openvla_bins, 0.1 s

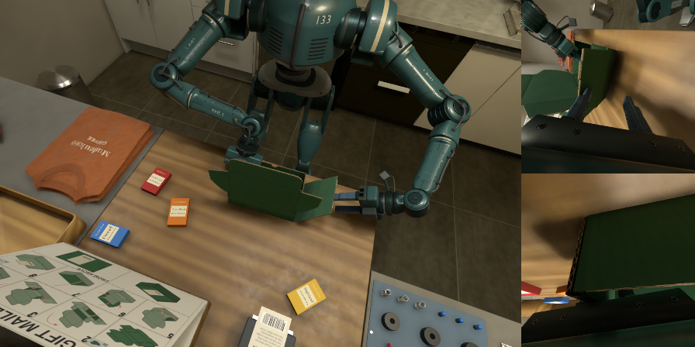R -81 39 891, -29 87 40, 95 32 -2, 24. L 231 91 822, -87 5 50, 42 61 67, 56. Base. Camera 1594, 5 -54 -84

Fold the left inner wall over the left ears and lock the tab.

128 128 128 128 128 128 57 138 125 116 129 129 129 130 128 128 128
